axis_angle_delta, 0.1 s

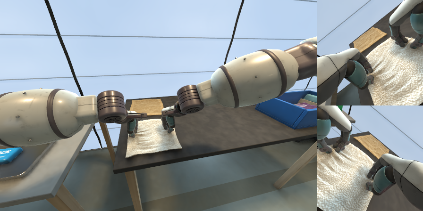R 700 -158 22, 0 -1 -100, 99 16 0, 17, tips 22 43 151, 30 79 154, 6 81 154. L 701 29 21, 0 0 -100, -99 16 0, 12, tips 23 -47 150, 30 -76 153, 6 -81 153. Base. Head -11 29. Camera 275 -18 407, 86 -17 -48, -20 -98 0

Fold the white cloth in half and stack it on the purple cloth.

right position: -0.1 0.0 -0.2; rotation: -0.21 0.98 0.01 0.3; gripper: 0.0; thumb: 0.1 1.3 -0.4; index: 0.0 -1.2 -0.3; middle: 0.0 -0.6 -0.2
left position: -0.1 0.0 -0.3; rotation: 0.05 1.00 -0.05 0.3; gripper: 0.0; thumb: 0.1 -1.4 -0.5; index: -0.1 1.1 -0.3; middle: 0.0 0.8 -0.2
base: 0.0 0.0 0.0
head: -0.1 0.0
